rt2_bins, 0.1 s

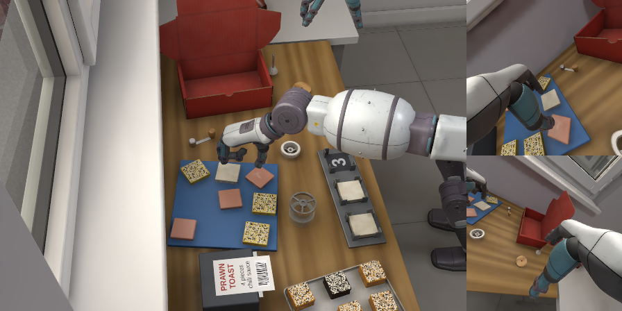R 686 106 250, 0 0 -100, 100 0 0, 119, tips 21 -14 152, 30 130 154, 6 130 155. L 886 489 79, 2 0 -100, -100 -2 -2, 44, tips 21 -13 153, 21 -102 154, 9 -54 93. Base. Camera 767 1375 1182, 10 -63 -77, -99 -14 -1

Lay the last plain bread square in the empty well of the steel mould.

0 128 128 128 128 128 128 0 128 128 128 128 128 128 128 128 128 135 128 123 128 128 127 161 128 128 128 128 128 128 128 128 128 128 128 128
